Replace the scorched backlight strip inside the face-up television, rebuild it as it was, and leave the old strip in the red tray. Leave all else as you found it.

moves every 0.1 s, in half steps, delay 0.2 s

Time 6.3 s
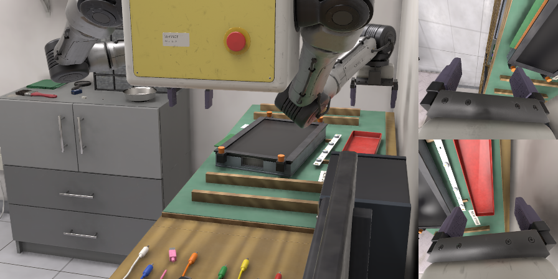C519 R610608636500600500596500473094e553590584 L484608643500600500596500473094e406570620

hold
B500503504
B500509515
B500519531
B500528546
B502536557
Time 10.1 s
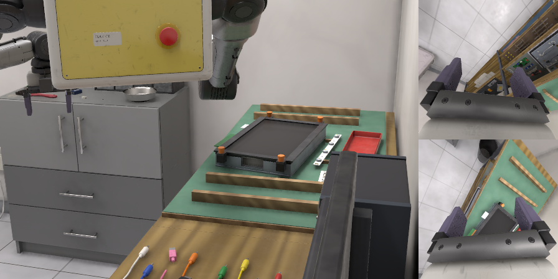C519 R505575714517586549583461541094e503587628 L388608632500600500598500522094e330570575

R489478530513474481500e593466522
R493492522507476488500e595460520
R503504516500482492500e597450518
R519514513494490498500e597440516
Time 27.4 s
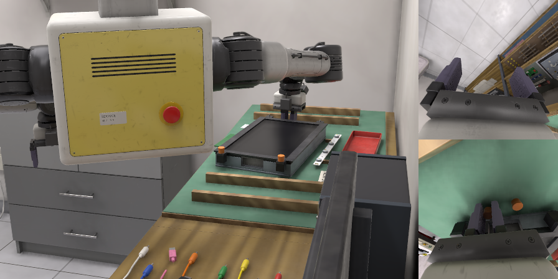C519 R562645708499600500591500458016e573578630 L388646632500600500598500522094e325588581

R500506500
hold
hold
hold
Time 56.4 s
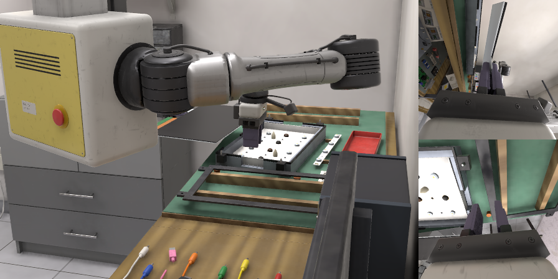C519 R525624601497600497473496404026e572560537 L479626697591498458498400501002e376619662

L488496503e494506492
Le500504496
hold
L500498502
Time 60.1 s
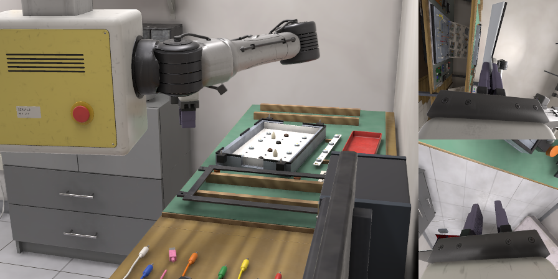C519 R485623644499600497518497402026e556560608 L374626698599498515498400500002e310619611

R607516485502532500500
R607522485502532498500
R605526485502532498500
R605528485502532498500 L500498500
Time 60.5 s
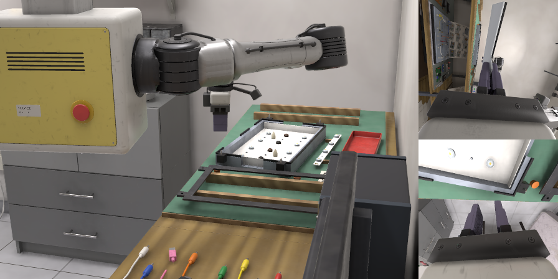C519 R508626641499600498494498400026e568561589 L374626698599498515498400500002e310618611

R603530486502530500500
R596530488502528500500
R582530491500524498500
R552526494500516498500
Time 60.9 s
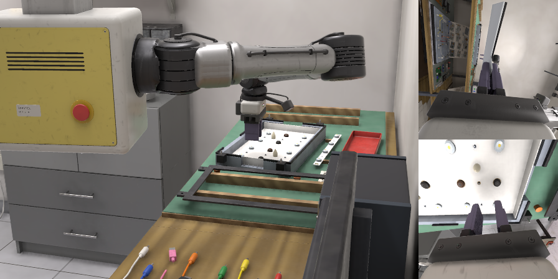C519 R531632637499600500470500404026e574564572 L374626697599498515498400500002e311619611

R526518497
R508508500502502500500
R502504502
hold
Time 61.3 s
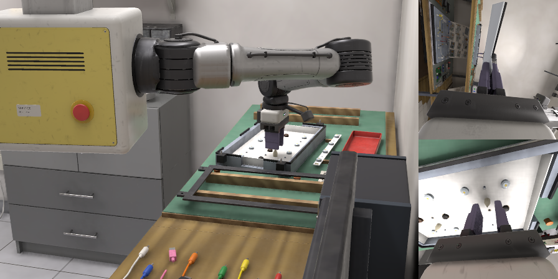C519 R543637636500600500459500409026e576565565 L374626697599498515498400500002e311619611

hold
R500504500
R500512500
R500522500
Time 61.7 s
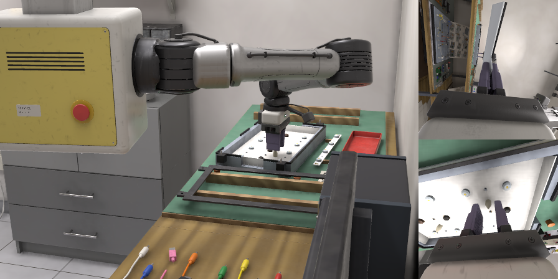C519 R544638636500600501458501409026e576565565 L374626697599498515498400500002e311619611

R500526500500500500481
R498522502
R498516502
R500508502
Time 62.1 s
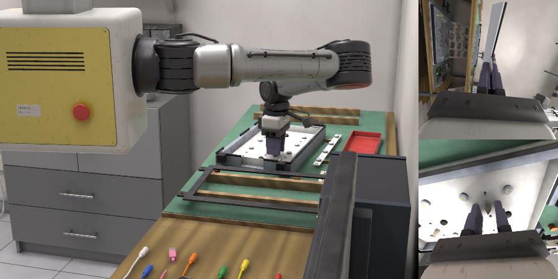C519 R544642636500600501458500409026e575566566 L374626697599498515498400500002e311619611

hold
R500500500500500500487
R500500500
hold
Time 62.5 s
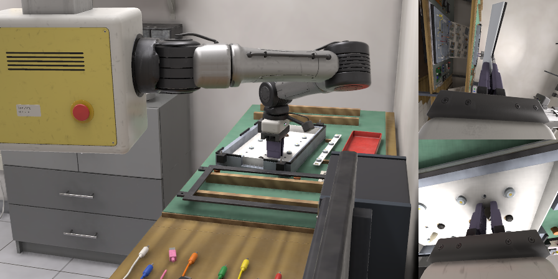C519 R543644636500600501459500409012e575567567 L374626698599498515498400500002e311619611

R500500500502500498500
R500498500506500498500
R500498500510500496500
R500498500514500493500
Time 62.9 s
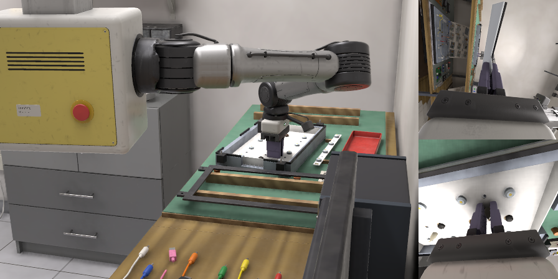C519 R543644636501600502459502409011e575567567 L374626698599498515498400500002e311619611

R500500500512500493500
R500498500510500496500
hold
hold
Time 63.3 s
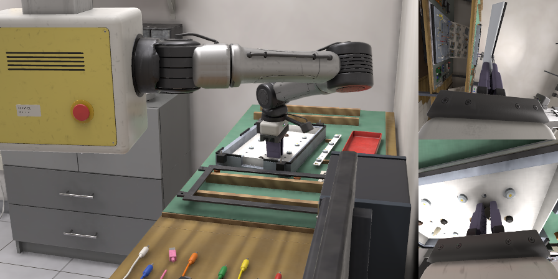C519 R544643636505599510459511410011e576567564 L374626697599498515498400500002e311619611

hold
R500498500496500502500
R500496500494500502500
R500490500488500505500
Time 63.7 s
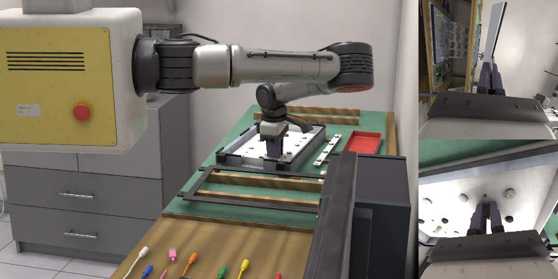C519 R544643636505599511459512410011e576567563 L374626698599498515498400500002e311619611

R504484496486500507500e500490508
R513474483488500507500e503484488
R525466467492500504500e506488460
R538464446
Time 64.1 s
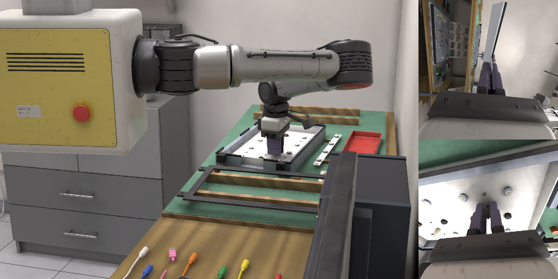C519 R544641635501600503459503409011e576566565 L374626698599498515498400500002e310619611

R549466430
R555476424
R555494424
R545520436
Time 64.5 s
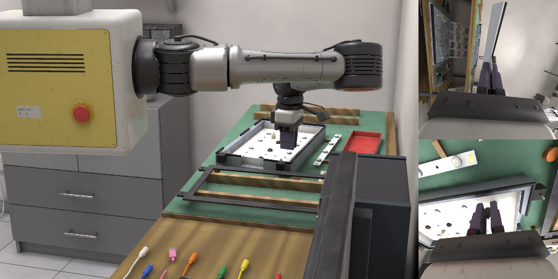C519 R553633623500600501459501409011e577564551 L374626697599498515498400500002e310619611

R534540451
R521542471
R510534490
R502518500
